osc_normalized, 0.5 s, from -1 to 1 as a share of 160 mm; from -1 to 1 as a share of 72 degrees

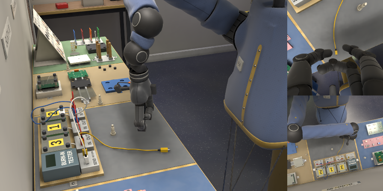R 552 96 121, -8 -9 -99, -37 -92 11, 0, tips 0 -19 164, 15 31 179, -15 -25 119. Base. Camera 722 1133 720, -15 -89 -42, -98 18 -4

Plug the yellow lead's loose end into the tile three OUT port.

[-0.308, 0.006, -0.300, -0.154, 0.300, -0.101, 1.00, 0.000, 0.000, 0.000, 0.000, 0.000, 0.000, 0.000, 0.000, 0.000, 0.000, 0.000, 0.000]
